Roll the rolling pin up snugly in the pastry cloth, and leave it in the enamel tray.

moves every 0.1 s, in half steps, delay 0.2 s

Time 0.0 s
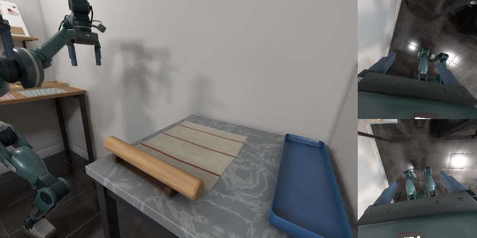C519 R381504359500600500463500407110e322463315 L402510443501600500462501408110e360465504

hold
B501501497
B504504491
B509509482
B514514472
B519518463
B522521455
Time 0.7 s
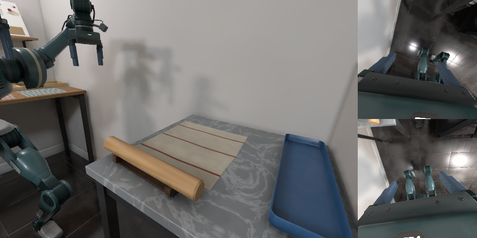C519 R383504357500600501458500409110e322463315 L408510439501600500457501410110e370465502

B526523448
B529526441
B533529435
B535531430
B537533427
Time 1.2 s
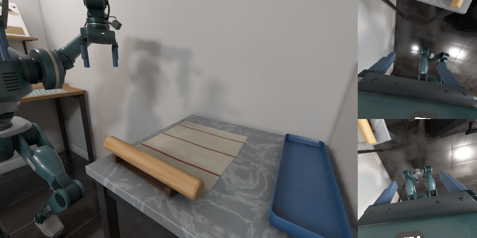C519 R389504345500600501440501420110e321463317 L431510420501600500439501421110e406465490

B538534425
B539534423
B539534423
B539533424
B538533425
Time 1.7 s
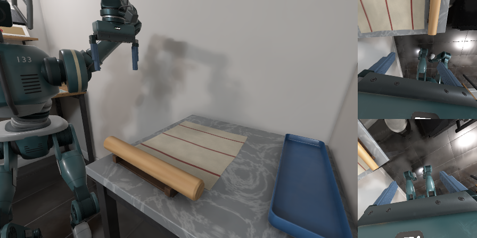C519 R394504325500600501418501443110e320463319 L457510383501600500417501444110e451465460

B536532428
B533530433
B531528438
B528525445
B524522451
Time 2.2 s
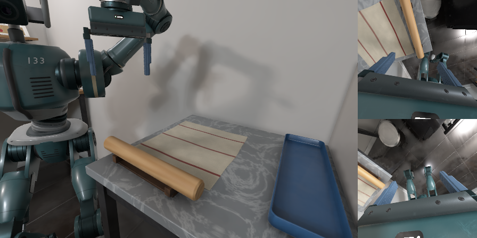C519 R393504309500600500407500464110e320463322 L468510351501600500406501465110e484465423

B520519459
B516515467
B512511475
B507507485
hold
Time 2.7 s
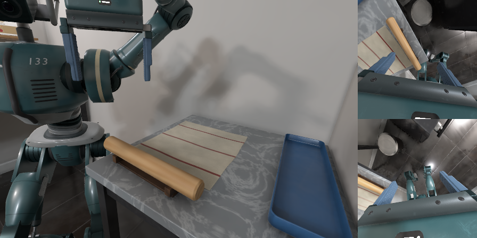C519 R390504300500600500402500478110e320463323 L470510330501600500402501479110e497465399

hold
hold
hold
hold
L502508503500496500500
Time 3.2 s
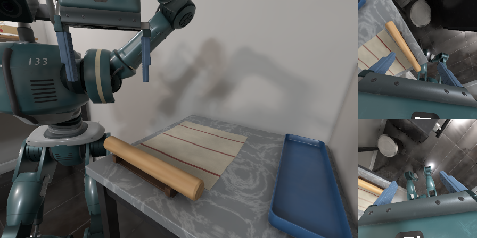C519 R390504299500600500402500479110e320463323 L470510329501600500402501480110e498465398

L504518509500490500493
L507532515500480500500
L510544520500472500491
L514552525500468500500
L515556526500466500494
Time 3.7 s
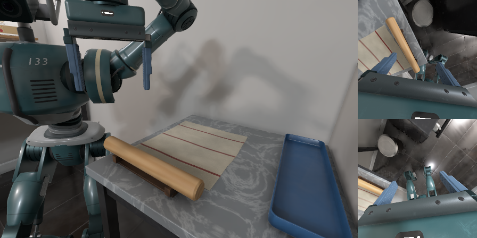C519 R390504299500600500402500479110e320463323 L472516332501600500406501466096e500468401

L513556527500466500500
L512556526500466500494
L514556525500466500500
L515558526501466502494
L513558527501468502500
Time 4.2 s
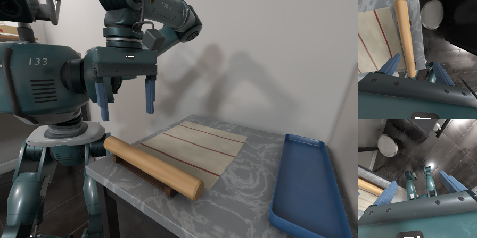C519 R390504299500600500402501479110e320463323 L476534339501600499424500435080e506476407

L514558529500470500500
L517562530500476500500
L516562528500486500500
L511550521502494499500
L507534515502498499497e511536510
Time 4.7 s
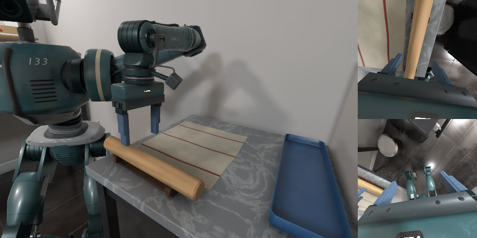C519 R390504299500600500402500479110e320463323 L480549346500600499439499421078e511489414

L504516509500500500497
hold
L500500500
hold
hold
